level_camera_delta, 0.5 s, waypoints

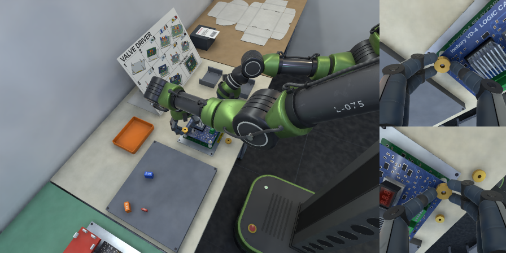R 117 718 595, 0 100 1, 98 -1 18, 15, tips 0 -17 145, 12 15 145, -12 16 146. L -52 718 504, 0 100 -1, 98 1 21, 17, tips 0 19 146, 12 -16 146, -12 -15 146. Base. Camera 766, -4 81 58, 100 5 0

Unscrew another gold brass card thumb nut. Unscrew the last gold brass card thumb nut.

R502499498500362500485t500516493i500490496m500489496 L499500501500363501483t500481492i500514496m500512496 B500500500
